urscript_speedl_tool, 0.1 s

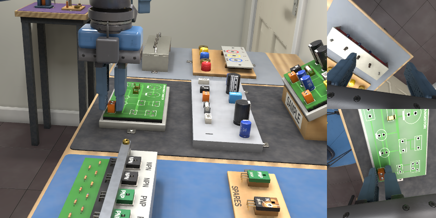R -74 262 663, 0 100 0, 100 0 -5, 17. L -63 169 1089, 0 100 0, -46 0 89, 94. Base. Camera 298, 2 38 93, 100 -4 0

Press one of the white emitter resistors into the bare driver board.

speedl(in_tool([-0.004, 0.003, -0.045, 0.00, 0.00, 0.00]), a=5) # right
rq_move(185) # right
speedl(in_tool([0.000, 0.000, 0.000, 0.00, 0.00, 0.00]), a=5) # left
rq_move(0) # left
set_base([0.000, 0.000, 0.00])
